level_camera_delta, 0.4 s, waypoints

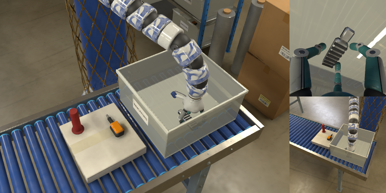R 212 991 786, 0 100 0, 85 0 53, 70, tips 0 -43 147, 37 22 146, -37 22 146. Camera 1818, 1 73 68, 100 -1 0

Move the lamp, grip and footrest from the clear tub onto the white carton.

R500501500500500500476t500514500i489493500m511493500
